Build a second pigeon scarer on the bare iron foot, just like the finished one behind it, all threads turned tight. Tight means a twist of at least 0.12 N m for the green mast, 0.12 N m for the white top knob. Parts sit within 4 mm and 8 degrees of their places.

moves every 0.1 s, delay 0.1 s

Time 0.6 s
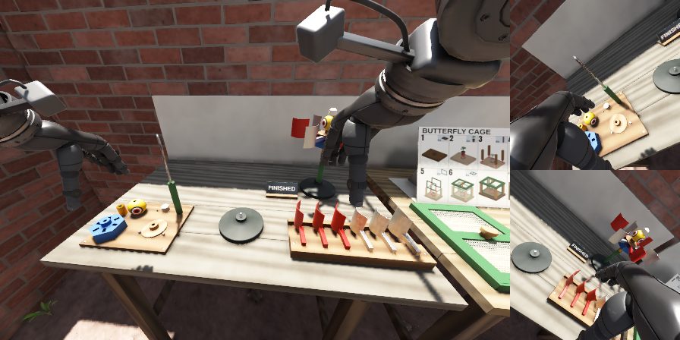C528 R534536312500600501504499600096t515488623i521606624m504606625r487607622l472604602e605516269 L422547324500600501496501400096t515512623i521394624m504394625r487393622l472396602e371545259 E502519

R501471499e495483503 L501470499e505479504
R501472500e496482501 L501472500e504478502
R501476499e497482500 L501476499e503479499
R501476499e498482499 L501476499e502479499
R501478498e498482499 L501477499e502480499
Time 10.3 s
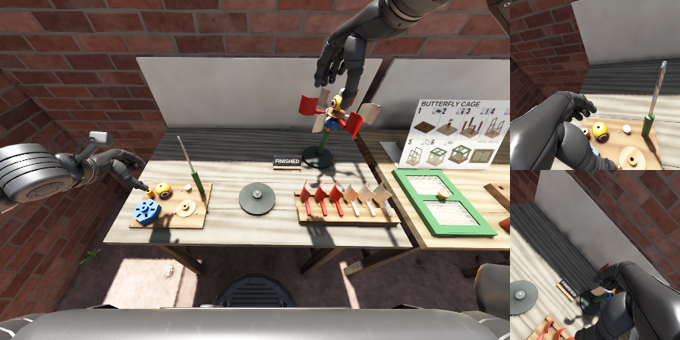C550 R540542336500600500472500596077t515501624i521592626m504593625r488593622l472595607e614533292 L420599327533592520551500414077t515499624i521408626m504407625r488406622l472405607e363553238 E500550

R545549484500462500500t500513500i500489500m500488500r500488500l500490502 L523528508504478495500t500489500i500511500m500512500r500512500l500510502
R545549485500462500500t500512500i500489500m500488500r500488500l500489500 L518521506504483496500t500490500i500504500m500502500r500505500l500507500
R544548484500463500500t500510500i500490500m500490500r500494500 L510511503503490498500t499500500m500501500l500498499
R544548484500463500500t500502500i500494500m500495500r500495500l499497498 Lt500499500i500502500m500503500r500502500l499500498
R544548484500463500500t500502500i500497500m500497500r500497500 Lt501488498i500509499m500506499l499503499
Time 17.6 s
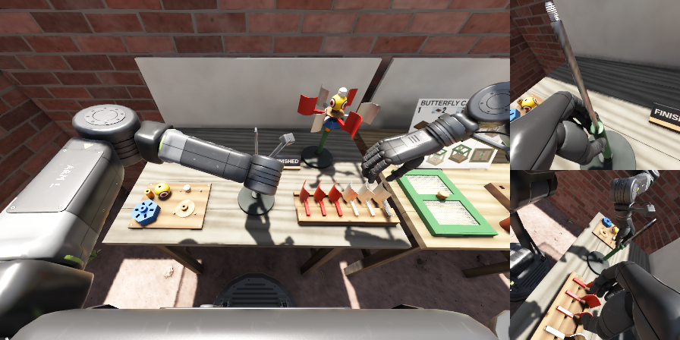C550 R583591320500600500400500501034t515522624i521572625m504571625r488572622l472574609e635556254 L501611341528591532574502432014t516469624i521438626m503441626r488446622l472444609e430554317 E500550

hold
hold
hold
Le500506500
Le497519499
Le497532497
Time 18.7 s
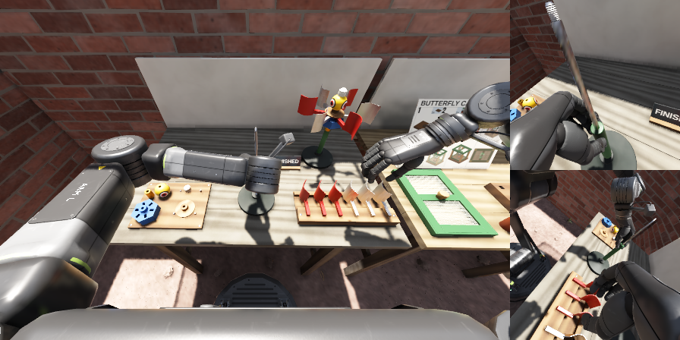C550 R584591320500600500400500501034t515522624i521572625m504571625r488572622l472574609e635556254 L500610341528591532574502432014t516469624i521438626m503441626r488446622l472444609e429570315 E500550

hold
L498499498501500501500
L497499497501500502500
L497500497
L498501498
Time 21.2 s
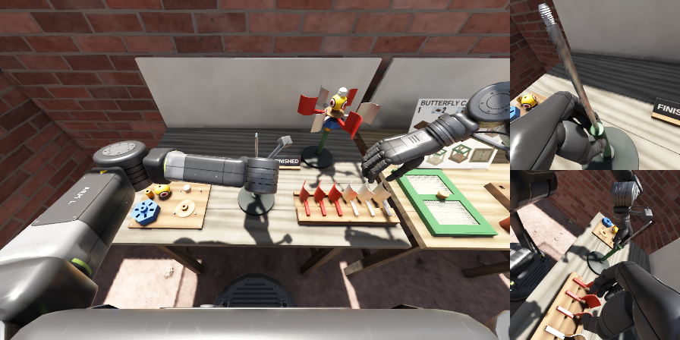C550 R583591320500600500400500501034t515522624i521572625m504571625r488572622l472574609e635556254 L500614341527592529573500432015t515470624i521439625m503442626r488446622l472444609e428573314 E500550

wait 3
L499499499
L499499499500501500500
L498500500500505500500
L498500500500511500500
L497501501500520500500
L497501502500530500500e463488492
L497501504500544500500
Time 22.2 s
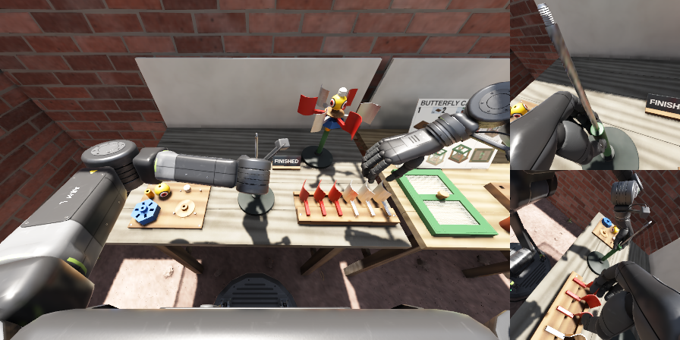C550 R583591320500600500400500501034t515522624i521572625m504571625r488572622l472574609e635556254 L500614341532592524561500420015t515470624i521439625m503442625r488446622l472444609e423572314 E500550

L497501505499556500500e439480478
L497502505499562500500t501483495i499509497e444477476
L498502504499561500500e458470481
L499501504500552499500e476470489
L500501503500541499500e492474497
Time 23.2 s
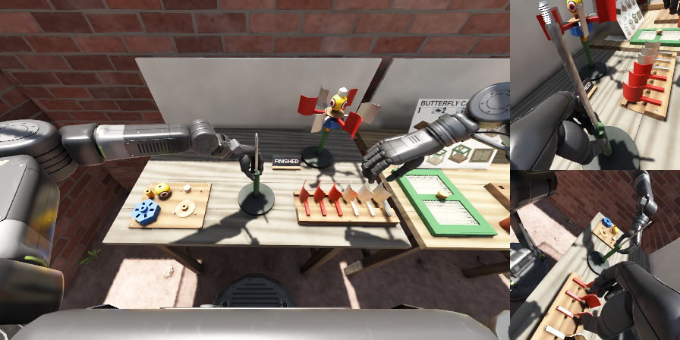C550 R584591320500600500400500501034t515522624i521572625m504571625r488572622l472574609e635556254 L500614342528592471430499429014t517470624i520439625m504442625r488446622l472444609e399554306 E500550

L501500502500535500500
L502500502500544500500
L503500502499553500500t497484495
L504500501499562499500
L504500500499564499500e586501523
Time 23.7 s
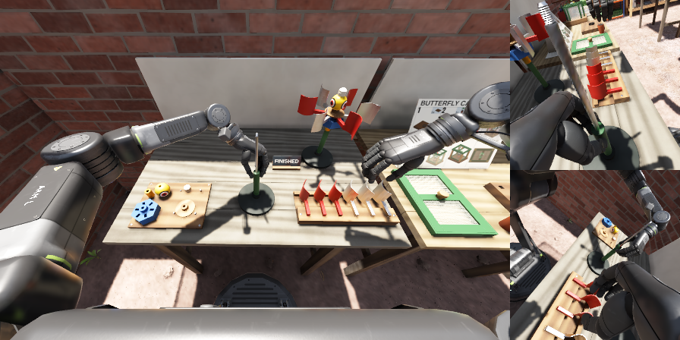C550 R584591320500600500400500501034t515522624i521572625m504571625r488572622l472574609e635556254 L501614342503592460401499489015t517470624i520438625m504442625r488446622l472444609e412565312 E500550

L503500499500557499500e580494516
L502500498500544500500
L500499499500527500500
Lt496484495
L498499500500504500500
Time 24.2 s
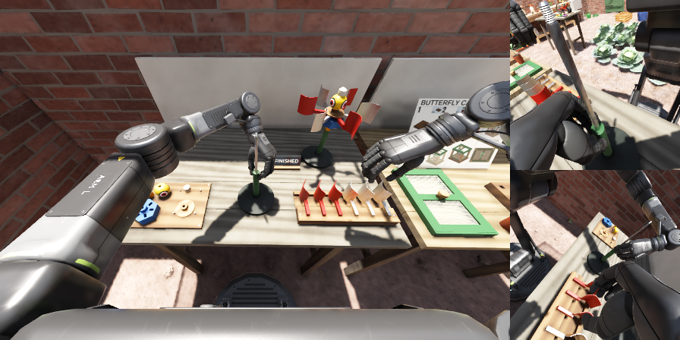C550 R583591320500600500400500501034t515522624i521572625m504571625r488572622l472574609e635556254 L501614342477592467418500557015t516469624i520438625m504442625r488446622l472444609e442565318 E500550

hold
L499500500
L499499500500500500500
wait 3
L499500500500499500500t498490497i500507498m501506498
L499500501500498501500t499497499i500502499m500502499
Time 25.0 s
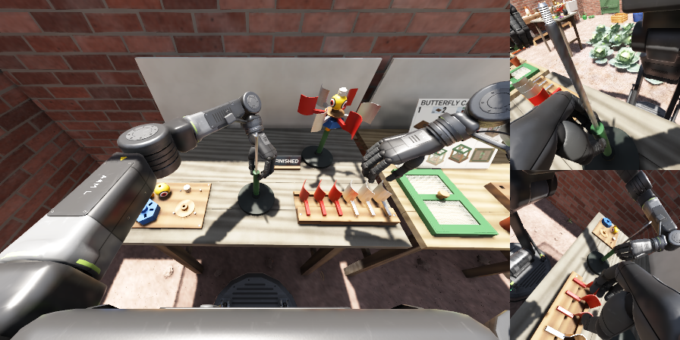C550 R583591320500600500400500501034t515522624i521572625m504571625r488572622l472574609e635556254 L501614342477592468419500558015t515469624i520438625m504441626r488446622l472444609e444564318 E500550

L499501501500497501500t500501500i500499500m500499500r500499500l500499500
L499500501500494501500t500501500i500499500m500498500r500498500l500498500
L498500500500485500500t500502500i500499500m500497500r500497500l500497500
L497499500500473500500t500503500i500498500m500497500r500497500l500497500
L494500500500457500500t500505500i500495500m500493500r500493500l500493500e437504491
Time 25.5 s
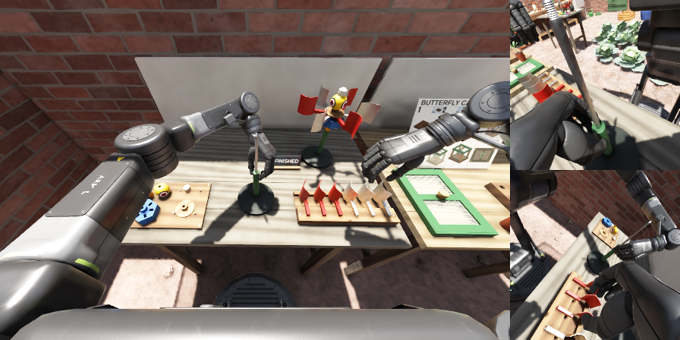C550 R583591320500600500400500501034t515522624i521572625m504571625r488572622l472574609e635556254 L501614342479592466414499551019t515471624i521435626m504439626r488444622l472442609e441565317 E500550

L493499500500445500500t500503500i500496500m500493500r500491500l501492500e424501484
L492498499500439499500i500498500m500495500r500491500l500492500e423496479
L494498497500440499500r500493500l500493500e431489475
L496498497500449499500i500501500e449479479
L497499497500460499500e468476486
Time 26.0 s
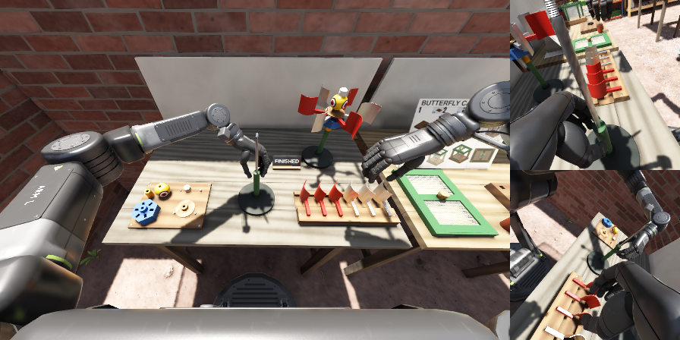C550 R584590320500600500400500501034t515522624i521572625m504571625r488572622l472574609e636556254 L500615342510592461404499471028t515474624i521431626m504431626r488433622l472431609e410564310 E500550

L498499498500468499500
L498499498500470500500
L498499497500470500500e494471497
L497498496500471500500
L497498496500471499500
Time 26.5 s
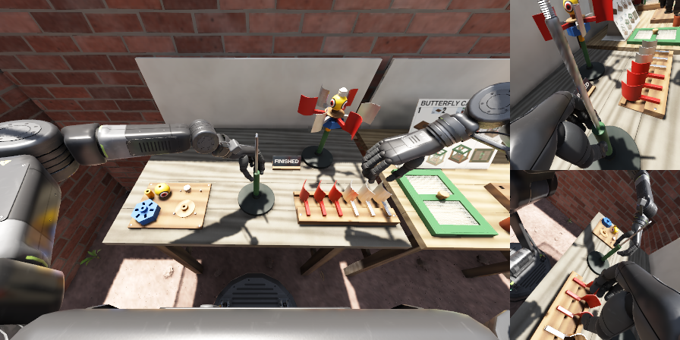C550 R584591320500600500400500501034t515522624i521572625m504571625r488572622l472574609e635556254 L500615342529592474435499424028t515475624i521432626m504431626r488431622l472429609e399553305 E500550

L498499497500470500500
L499499498500469500500
L499499497500463500500e510518506
L499499496500453500500
L500499495501444500500e540521521
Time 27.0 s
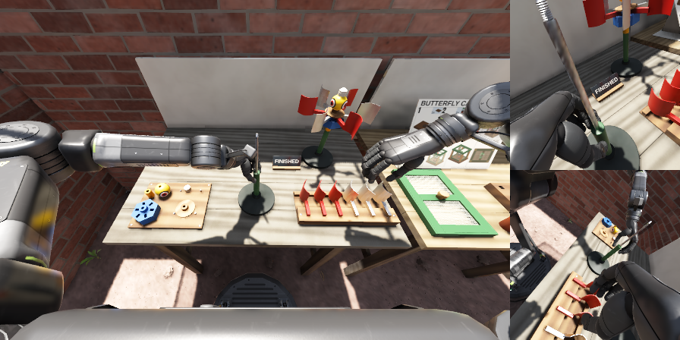C550 R584591320500600500400500501034t515522624i521572625m504571625r488572622l472574609e636556254 L500615341538592490478499402028t515475624i521432626m504431626r488431622l472429609e400555305 E500550

L502498495501438500500e560519527
L502498495501441500500e567519524
L502499495500450500500e561518517
L501499496500466500500e543513509
L499500497500482501500
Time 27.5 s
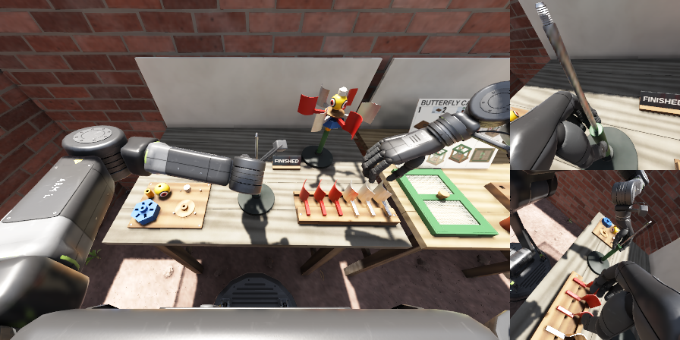C550 R584591320500600500400500501034t515522624i521572625m504571625r488572622l472574609e635556254 L500614341532591525562499421028t515475624i521432626m504431626r488431622l472429609e422564315 E500550

L498500499
hold
hold
hold
hold
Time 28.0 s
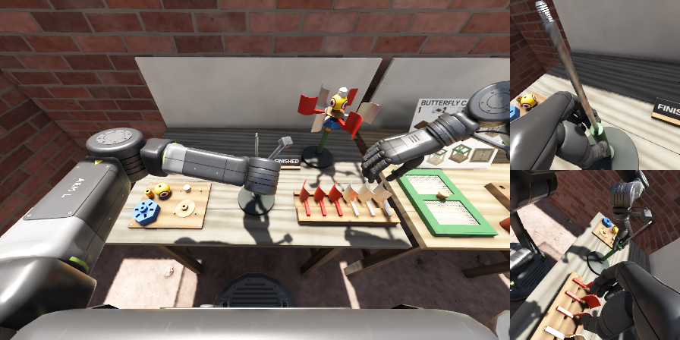C550 R583591320500600500400500501034t515522624i521572625m504571625r488572622l472574609e635556254 L500614341527592529573500432028t515475624i521432626m504431626r488431622l472429609e429566316 E500550

L500500499
hold
L499500500
hold
hold
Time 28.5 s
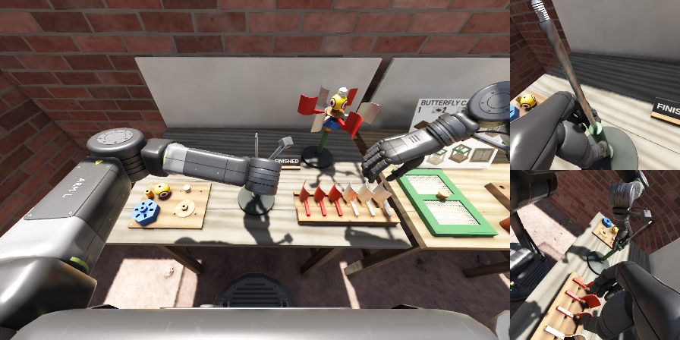C550 R584591320500600500400500501034t515522624i521572625m504571625r488572622l472574609e635556254 L500615341527592529573500432028t515475624i521432626m504431626r488431622l472429609e429566316 E500550

L499499499
Lt500498501i500503500m500503500r500503500l500502500
L499499498t500496501i500506500m500506500r500505500l500505500
L499499497500502499500t500495500r500505500l500505500
L498499497500503499500t500494500i500506500m500506500r500506500l500506500
L498499498500504500500t500494500i500501500m500506500r500505500l500506500
L498499499500505500500t500499500m500506500r500506500l500506500
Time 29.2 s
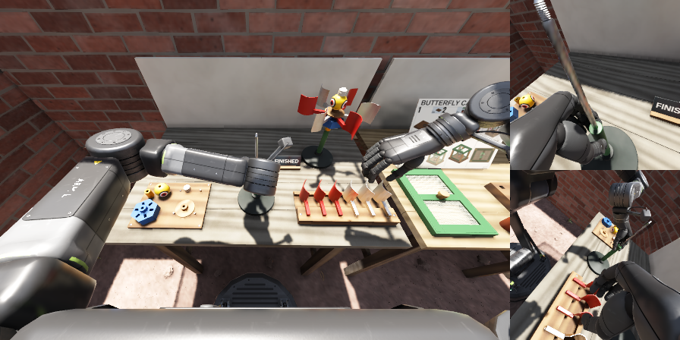C550 R583591320500600500400500501034t515522624i521572625m504571625r488572622l472574609e635556254 L500615340528591529572500431018t515470625i521437626m504438626r488437622l472435609e428566316 E500550

L499499499500508500500t500493498i500505499m501501499r500506500l500506500
L498500500500514500500t500488496i500509498m501502498
L498499500500522500500t500486495i500509497
L497499502500538500500t500486496i499510497m500505498r500502500l500502500e455484488
L497499503500552500500t500487496
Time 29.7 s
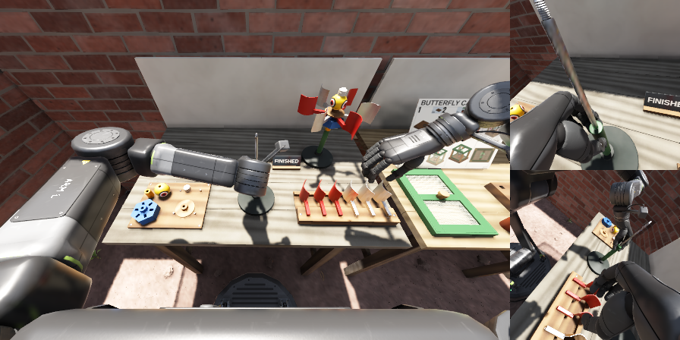C550 R583591320500600500400500501034t515522624i521572625m504571625r488572622l472574609e635556254 L500615340532592523558500419015t516469624i522438626m504439626r488444622l472443610e421564315 E500550

L497499504500559500500t501486496i499511497e442479476
L498500503499558500500t501483495e455479478
L499500503499551499500t501482494i499513496m500506498
L499499502500540499500e488472493
L499500502500531499500
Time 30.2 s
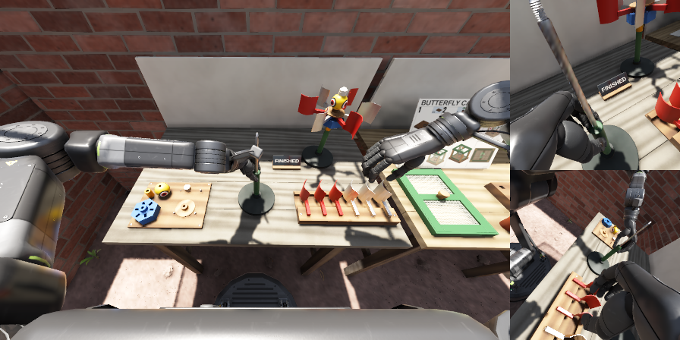C550 R584590320500600500400500501034t515522624i521572625m504571625r488572622l472574609e636556254 L500615341538592490477499403015t516468624i521438626m504439626r488446622l472444610e400555306 E500550

L499500501500527499500m501506498
L499500502500526499500
L500499502500526500500e507500504
L501499502500528500500e505523504
L501499502500529500500e504540503
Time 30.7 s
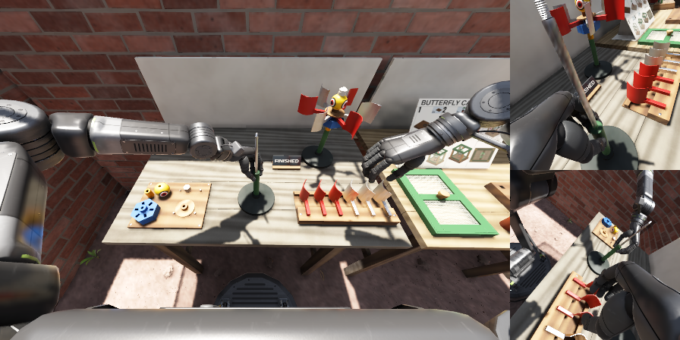C550 R584590320500600500400500501034t515522624i521572625m504571625r488572622l472574609e635556254 L500615341531592474436499423015t516468624i521438626m504440626r488446622l472444610e401546306 E500550

L500499502500530500500
L501499501500531500500
L502499501500540500500
L503499501500549500500
L504499501500558500500
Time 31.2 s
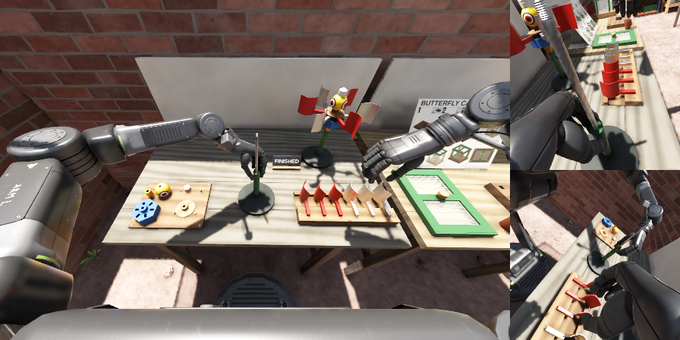C550 R584591320500600500400500501034t515522624i521572625m504571625r488572622l472574609e636556254 L501615342514592463407499463015t516469625i521438626m504440626r488446622l472444610e407561309 E500550

L504499500500562500500t499482494e581505522
L504499499500557500500e580497516
L503499499500546500500e569493509
L501498499500529500500
L500498499500514501500
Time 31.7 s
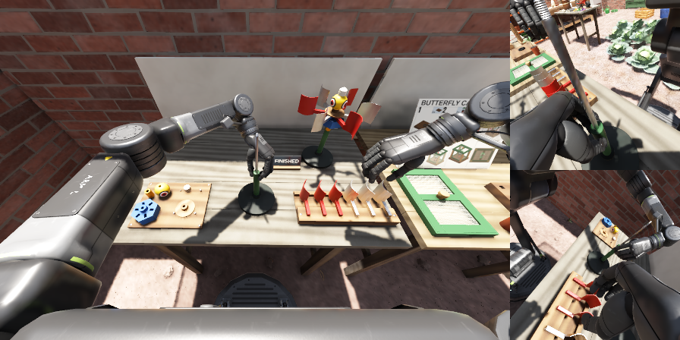C550 R584591320500600500400500501034t515522624i521572625m504571625r488572622l472574609e635556254 L501615342481592465412500548015t517469625i521438626m504440626r488446622l472444610e438564318 E500550

L499498500500505501500
hold
hold
hold
L499499499500500500500
hold
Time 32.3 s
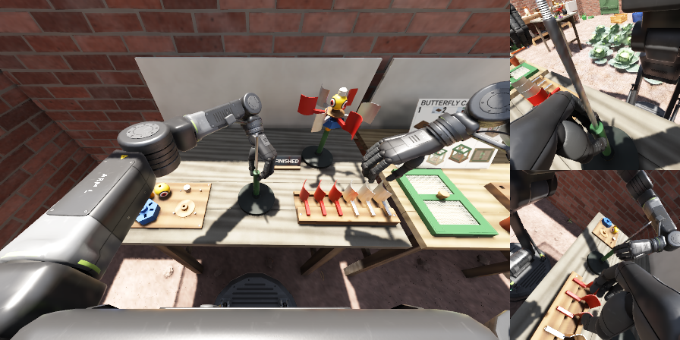C550 R584591320500600500400500501034t515522624i521572625m504571625r488572622l472574609e635556254 L501615342477592467419500558015t516469625i521438626m504440626r488446622l472444610e444563318 E500550

hold
hold
L500499500501499501500t498486496i500509497m500503498
L500499500501498501500t499495499i500503499m500501499
L499499500501496501500t500501500i500499500m500499500r500499500l500499500
L499499500500493501500t500501500i499499500r500498500l500498500
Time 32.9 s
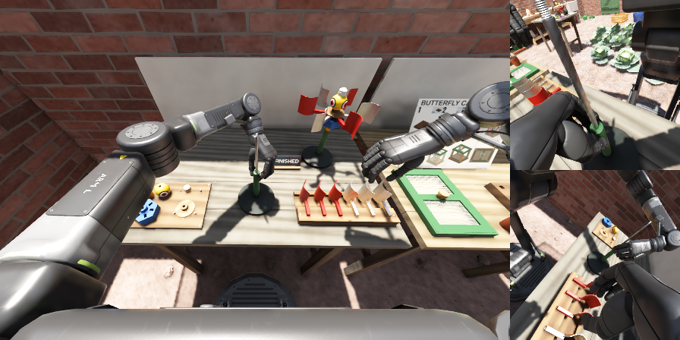C550 R584591320500600500400500501034t515522624i521572625m504571625r488572622l472574609e635556254 L501615342477592467418501558015t516469625i522438626m504440625r488446622l472444610e444563318 E500550

L498499500500485501500t500502500i499498500m500498501r500497500l500497500
L497499501500474501500t500502500i500498500m500497500r500497500l500497500
L494499500500458501500t499505500i500495500m500493500r500493500l500493500e438500491
L493499499500445500500i500495499m500493499r500491499l500490500e423498484
L492499498500439500500t499502499i500497499r500491500e421492478
